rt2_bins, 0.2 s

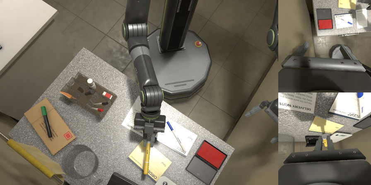R 606 -307 82, 67 -14 -73, 27 96 6, 15. L 631 72 218, 10 -38 -92, -82 -56 14, 110. Camera 723 -367 1106, -30 5 -95, 17 99 0

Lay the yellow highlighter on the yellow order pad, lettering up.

0 134 134 111 122 139 131 233 128 128 128 128 128 128 0
